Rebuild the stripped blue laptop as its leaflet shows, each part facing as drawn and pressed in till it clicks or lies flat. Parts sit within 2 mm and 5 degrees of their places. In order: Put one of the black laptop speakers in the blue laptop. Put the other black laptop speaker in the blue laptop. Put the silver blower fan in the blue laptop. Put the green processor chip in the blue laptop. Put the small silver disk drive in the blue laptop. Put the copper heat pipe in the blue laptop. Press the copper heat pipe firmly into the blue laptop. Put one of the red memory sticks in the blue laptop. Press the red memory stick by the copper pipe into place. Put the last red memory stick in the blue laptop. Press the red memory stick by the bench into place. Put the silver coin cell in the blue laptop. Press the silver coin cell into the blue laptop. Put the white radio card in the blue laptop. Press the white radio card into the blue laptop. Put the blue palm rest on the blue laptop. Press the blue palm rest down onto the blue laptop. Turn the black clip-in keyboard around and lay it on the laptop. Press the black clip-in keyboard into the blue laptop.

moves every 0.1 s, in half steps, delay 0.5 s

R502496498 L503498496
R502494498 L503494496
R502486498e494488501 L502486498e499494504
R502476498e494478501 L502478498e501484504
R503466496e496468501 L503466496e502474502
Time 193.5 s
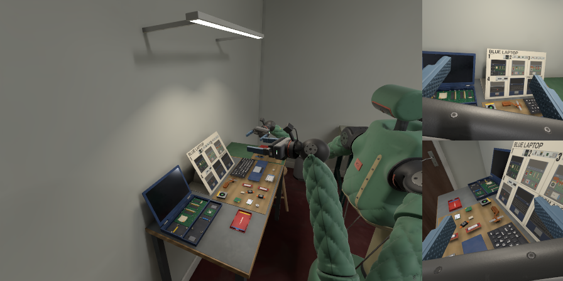C522 R566632569427514433432498573110e707699606 L538581427428513568569503572110e584669308

R503460496e494462501 L503460496e500468502
R502448498e491454505 L503450496e497458504
R502444498e491450507 L502446498e495454505
R502452498e493454503 L502452498e497460504
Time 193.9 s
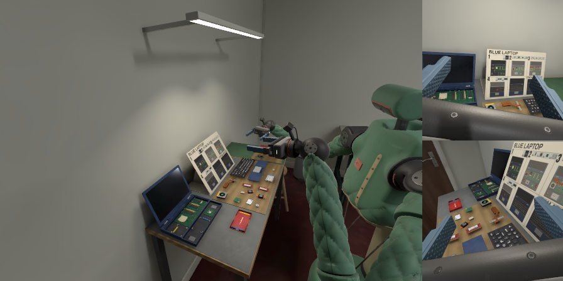C522 R566630569427514433432498573110e707698607 L538579427428513568569503572110e584668309

R500452498e493454503 L503452496e499460504
R503454496e494456501 L503454496e502462502
R503452496e494456501 L503454496e500462502
R502452498e494456501 L503454496e499462504
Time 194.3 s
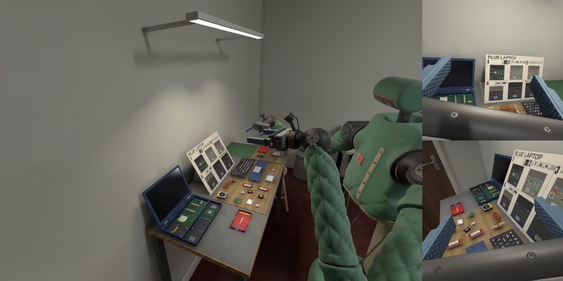C522 R566621569427514433432498573110e707690607 L538570427428513568569503572110e583660309

R502456498e494458501 L503458496e502464502
R502456498e494458501 L502458498e502464502
R503454496e494456501 L502456498e499462504
R503454496e494456501 L503456496e501462504
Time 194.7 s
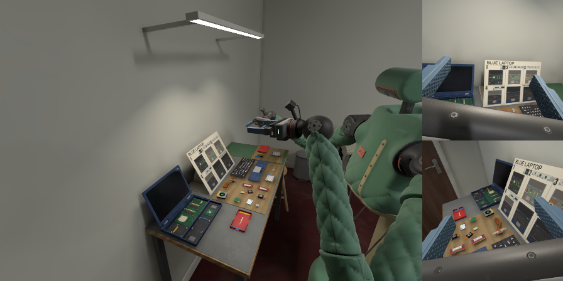C522 R566612568427514433432498573110e707680607 L538560427428513568569503572110e583650309

R502456498e494458501 L503456496e502464502
R502454498e492456501 L503454496e499462504
R503454496e494454501 L503454496e499460504
R503454496e493456503 L503454496e500462502
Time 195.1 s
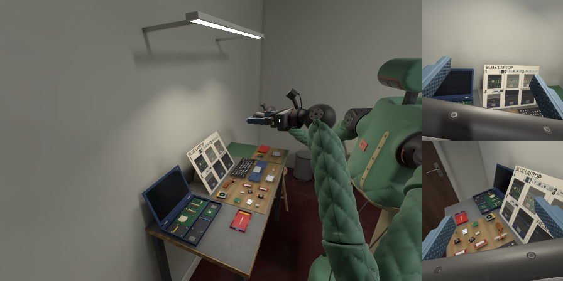C522 R566602569427514433432498573110e707671607 L538551427428513568569503572110e583641309

R502456498e491458503 L503456496e499464504
R502458498e492460501 L503460496e502466502
R503456496e492458501 L502458498e502464502
R503456496e494456501 L503456496e501464504
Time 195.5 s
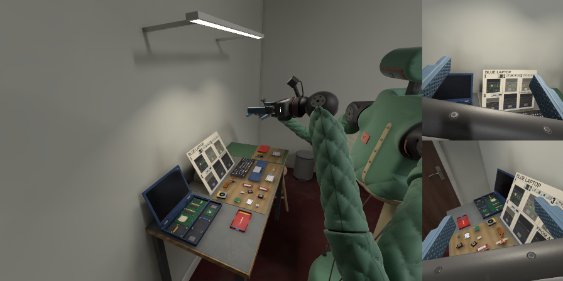C522 R566593569427514433432498573110e707662607 L538542427428513568569503572110e583631309

R502456498e494456501 L503456496e501464504
R502460498e494460499 L503462496e504468501
R503466496e496464497 L503468496e506472499
R503478496e494476497 L503478496e506484501
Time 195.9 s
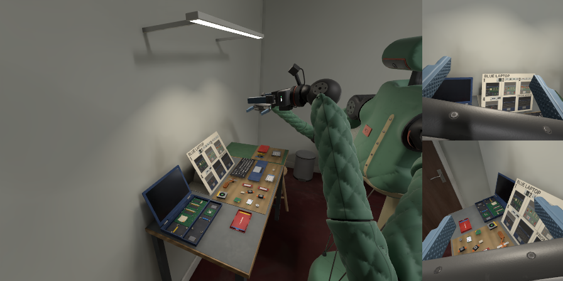C522 R566585569427514433432498573110e707653607 L538533427428513568569503572110e583623309

hold
hold
L502496498
hold
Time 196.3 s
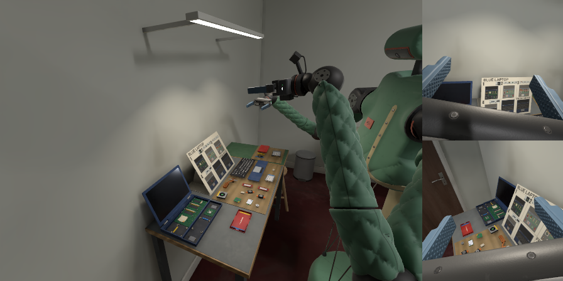C522 R566576569427514433432498573110e707644607 L538525427428513568569503572110e583614309

hold
hold
B503499500
B510496500
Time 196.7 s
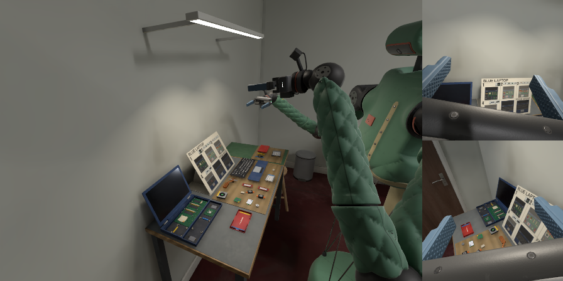C522 R566575569427514433432498573110e708642606 L538524427428513568569503572110e584612308

B517493500
B523491500
B529488500
B533486500
B535486500
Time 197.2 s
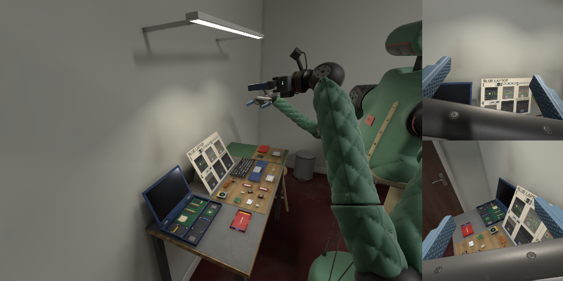C522 R566575569427514433432498573110e707642606 L539523427428513568569503572110e583611309

B537485500
B537485500
B533487500
B530488499
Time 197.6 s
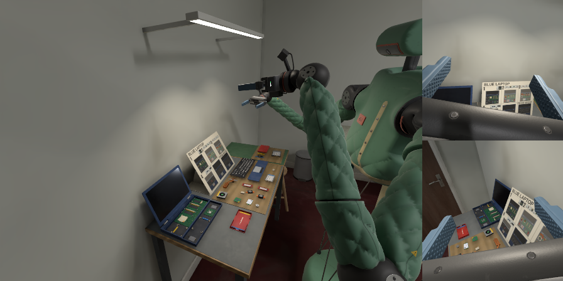C522 R557575574427514433432498573110e698642612 L529524433428513568569503572110e575612314

B526490499
B520492500
B512495500
hold
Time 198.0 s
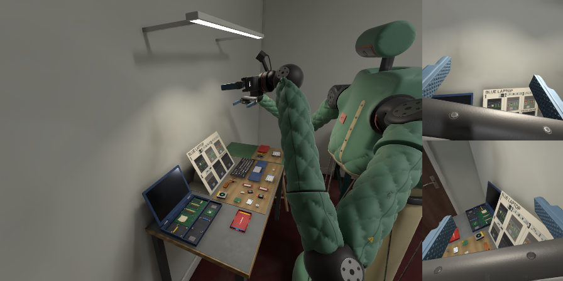C522 R542575583427514433432498573110e684642620 L515524441428513568569503572110e560611322

hold
L507498497500500500500
L509510507495500493500
L515524519490500486500
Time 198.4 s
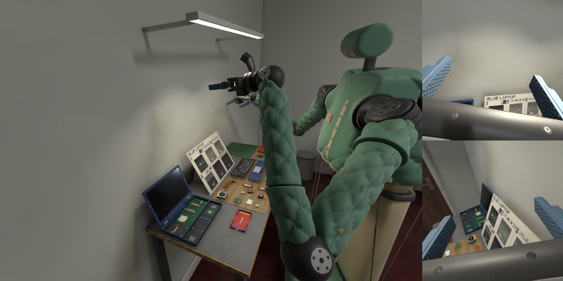C522 R532575589427514433432498573110e674642626 L504524448428513568569503572110e550611328

L526538530487502480500
L537546536484502473500
L545548537481500469500
L547548536480500471500
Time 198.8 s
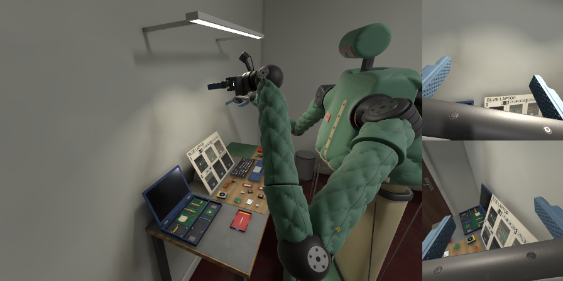C522 R532574589427514433432498573110e673642627 L504523448428513568569503572110e549611329

L547552538480502471500
L545554537480502471500
L543554539481500469500
L543556539481500469500
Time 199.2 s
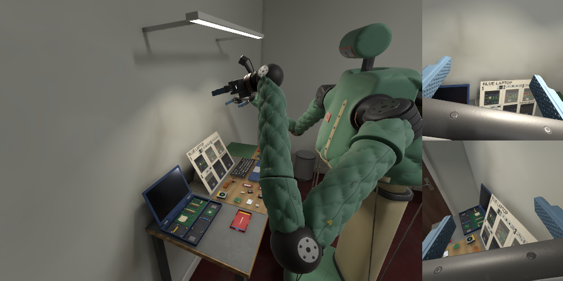C522 R531575589427514433432498573110e673642627 L509531454432530567570500571110e544607333

L545556539480500471500e473466530
L547558538478500470500e474438508
L545558535480500471500e478428501
L543560535480500471500e478440509
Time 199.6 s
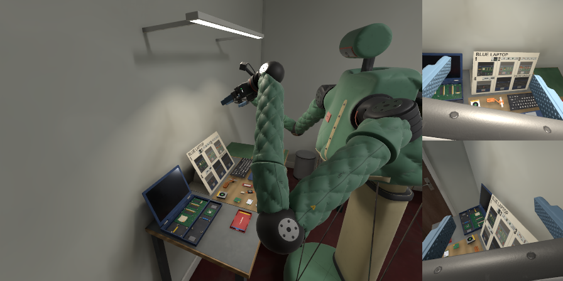C522 R531575589427514433432498573110e673642627 L518543463441553561570495572110e536602341

L539556534482500473500e480454525
L538552532484500473500e482458526
L529542525487500478500e486476524
L524530516490500484500
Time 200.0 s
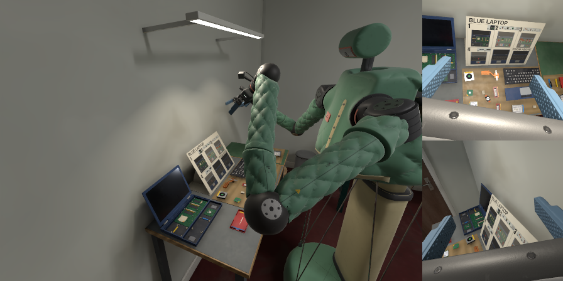C522 R531575589427514433432498573110e673642627 L527556472455573551567490573110e530593348

L515514506
L506502501498500498500
L503496496
hold
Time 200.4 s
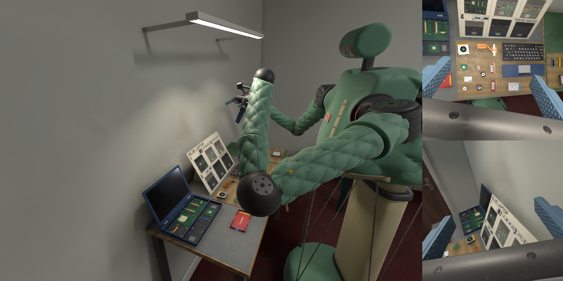C522 R531575589427514433432498573110e673641627 L535569481471587540565487575110e525581352

hold
hold
hold
L503496496
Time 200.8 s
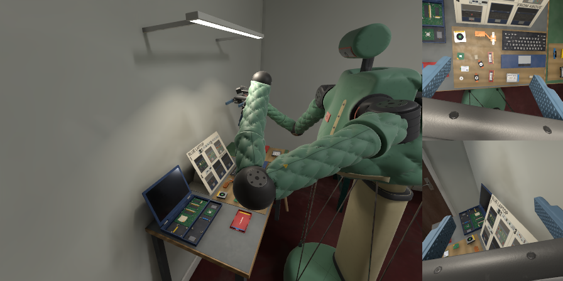C522 R531575589427514433432498573110e673642627 L538574483477591536563486576110e524581355

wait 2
L503496496
hold
L505510497500498500460
L509532495498496500460
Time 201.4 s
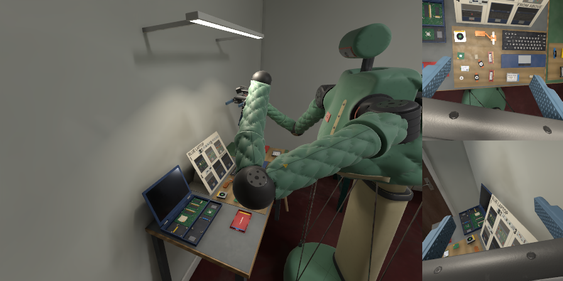C522 R531575589427514433432498573110e673642627 L538573483477591536564486576110e524581355

L515558492496496499460
L520580491496494499460
L524596491496492499464
L524596491496492499500
L526600492494492499500
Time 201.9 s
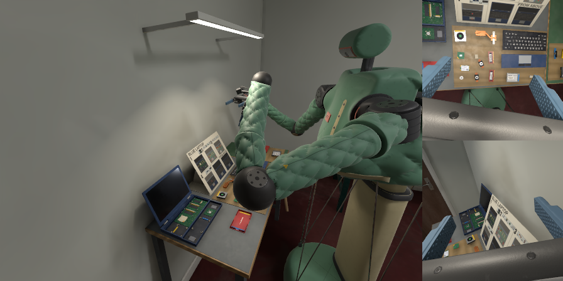C522 R531575589427514433432498573110e673642627 L538575483477591535563486577099e524581355

L524598491494492499500
L524598491494492499500
L524600489494492499500
L524600489496492499500
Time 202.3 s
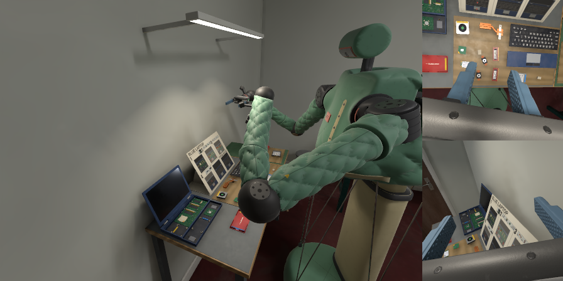C522 R531575589427514433432498573110e673642627 L542593482476592531559488580035e527590353

L524596491496492499500e528550490
L524598491494492499500e525546496
L522598491494492499500
L522600491496492499500
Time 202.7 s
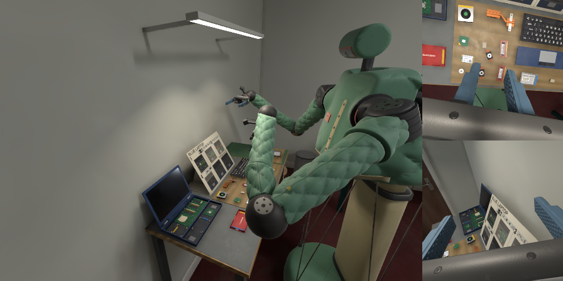C522 R531575589427514433432498573110e673642627 L547616481475593526554491584034e532602351

L522596491496492499500
L524598491496492501500
L524598491496492501500e529542498
L521594493496492499500
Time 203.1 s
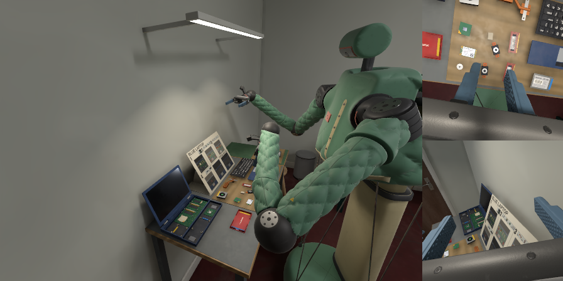C522 R531575589427514433432498573110e673641627 L552638479475595520549494587034e538614349

L519588493496494499500
L515576494496496501500
L509558495
L505536497500498500500
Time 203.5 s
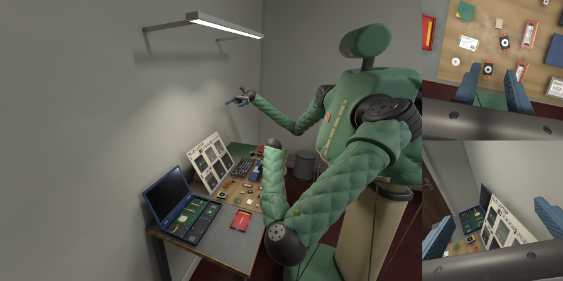C522 R531575589427514433432498573110e673641627 L556660478474595516543497590034e546625347

L503514496
hold
hold
L502502500
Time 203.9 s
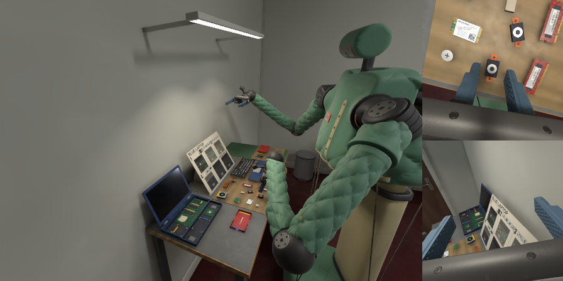C522 R531575589427514433432498573110e673642627 L559678477473596511539500592034e552634347

L504508501
L504518501
L502524498
L500522498e502502500
L500514498e498498502
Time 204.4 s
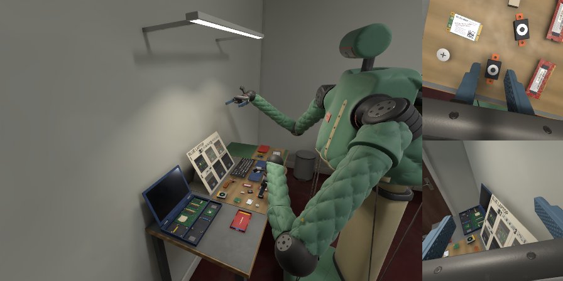C522 R531575589427514433432498573110e673642627 L559682477473596511539500592034e554636347

L500508498
L502504498
L502500498
L502498498502500500481
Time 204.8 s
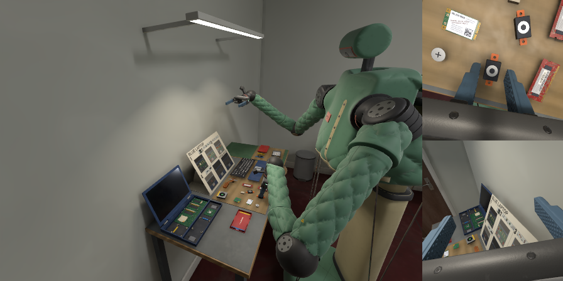C522 R531575589427514433432498573110e673642627 L560685477473596511539500592034e555637347

hold
L502498498500500500500
hold
hold
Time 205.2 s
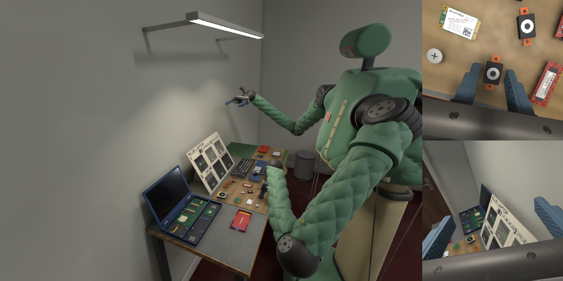C522 R531575589427514433432498573110e673641627 L560688477473596511539500592034e555637347

L500498498500500500491
hold
hold
hold
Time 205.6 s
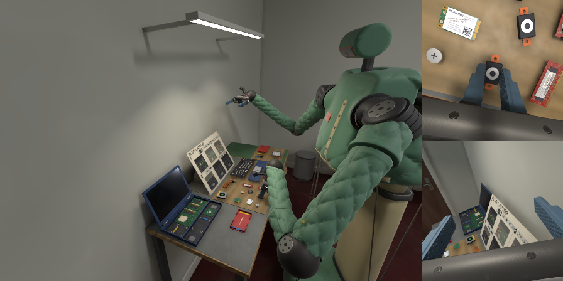C522 R531575589427514433432498573110e673641627 L560688477473596512539500592021e555637346

L502474498
L498448498
L479436495
L453438489502502500500
L428456483502504502500e478452474
L406474480504504503500e481450467
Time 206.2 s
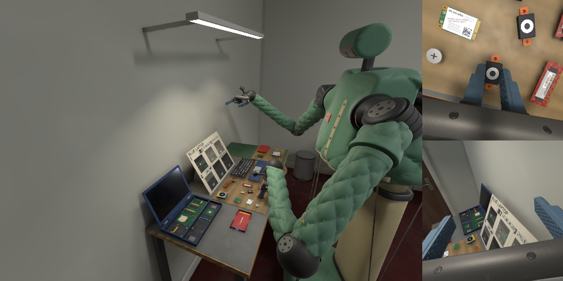C522 R531575589427514433432498573110e673641627 L560688477473596511539500592021e555637346

L396486476504504503500e487454466
L396492476504504503500e490460470
L394492478502504502500
L396496478500504500500
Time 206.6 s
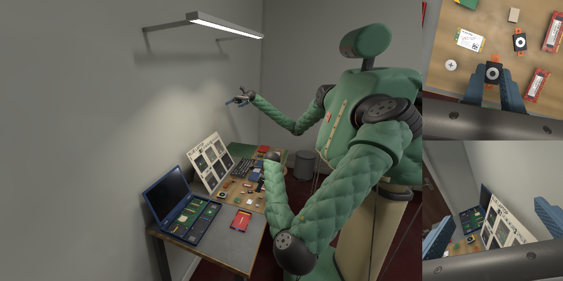C522 R531575589427514433432498573110e673641627 L553675476473595512540499592021e552632345

L400498479500504500500
L400502477500504500500
L396504476498504500500e483474504
L402510479e482478511
